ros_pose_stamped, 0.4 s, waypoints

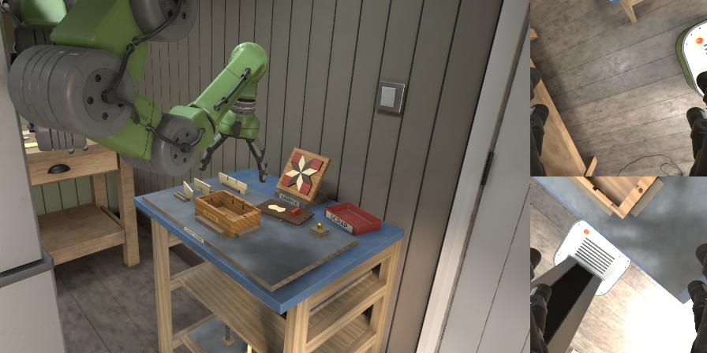R 380 -62 1038, 3 17 -99, 61 -78 -12, 126, tips 18 -74 147, 18 74 147, -18 74 147, -18 -74 147. L 207 428 1039, 25 8 -97, -44 -88 -18, 126, tips 18 74 147, 18 -74 147, -18 -74 147, -18 74 147. Base. Camera -212 -707 1347, 69 63 -35, 69 -72 5
right_pose: {position: {x: 0.3797, y: -0.0618, z: 1.0384}, orientation: {x: -0.943, y: -0.322, z: -0.039, w: 0.075}}
right_gripper: {position: 0.1261}
right_thumb: {thumb_x: 0.0184, thumb_y: -0.0738, thumb_z: 0.1467}
right_index: {index_x: 0.0184, index_y: 0.0736, index_z: 0.1467}
right_middle: {middle_x: -0.0184, middle_y: 0.0736, middle_z: 0.1467}
right_ring: {ring_x: -0.0184, ring_y: -0.0736, ring_z: 0.1467}
left_pose: {position: {x: 0.2068, y: 0.4284, z: 1.0387}, orientation: {x: -0.963, y: 0.235, z: -0.113, w: 0.068}}
left_gripper: {position: 0.1261}
left_thumb: {thumb_x: 0.0184, thumb_y: 0.0740, thumb_z: 0.1466}
left_index: {index_x: 0.0184, index_y: -0.0741, index_z: 0.1465}
left_middle: {middle_x: -0.0184, middle_y: -0.0741, middle_z: 0.1465}
left_ring: {ring_x: -0.0184, ring_y: 0.0741, ring_z: 0.1465}
base: {forward: 0.0000, left: 0.0000, turn_left: 0.000}

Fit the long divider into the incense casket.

right_pose: {position: {x: 0.3848, y: -0.0597, z: 1.0371}, orientation: {x: -0.943, y: -0.322, z: -0.037, w: 0.074}}
left_pose: {position: {x: 0.2116, y: 0.4310, z: 1.0369}, orientation: {x: -0.963, y: 0.235, z: -0.112, w: 0.067}}
base: {forward: -0.0010, left: -0.0005, turn_left: 0.000}
